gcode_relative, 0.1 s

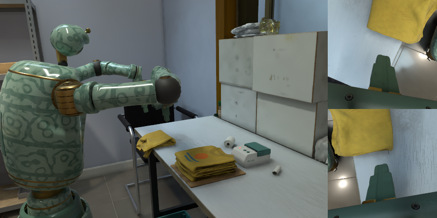R 534 -118 899, 17 17 -97, 98 -3 17, 0. L 533 107 896, 16 -16 -97, -99 1 -16, 0. Base. Camera -36 -1142 1228, 46 85 -24, 87 -49 -6

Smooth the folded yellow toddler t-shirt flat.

T1 G91 G1 X6.7 Y4.7 Z-10.9 A-0.8 B1.3 C-0.9 S0.0
T2 G91 G1 X9.4 Y-9.0 Z-11.2 A0.6 B1.2 C-1.2 S0.3
